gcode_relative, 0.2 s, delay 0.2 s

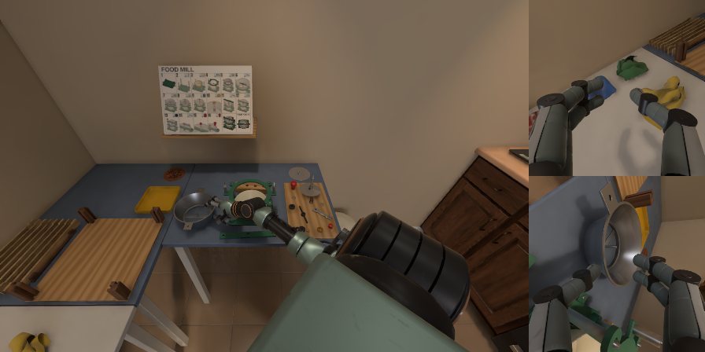R 638 -334 118, 83 22 -52, 52 6 85, 40, tips 0 -29 145, 12 28 147, -12 28 146. L 507 366 245, 84 43 -34, 29 -87 -39, 32, tips 0 25 145, 12 -24 147, -12 -24 147. Base. Head -48 40. Camera 108 -65 776, 51 -57 -64, -75 -66 0

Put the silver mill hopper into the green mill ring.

T1 G91 G1 X-0.3 Y0.0 Z-0.4 A-0.3 B-0.1 C0.0 S39.6
T2 G91 G1 X0.0 Y0.0 Z0.0 A0.0 B0.0 C0.0 S32.8
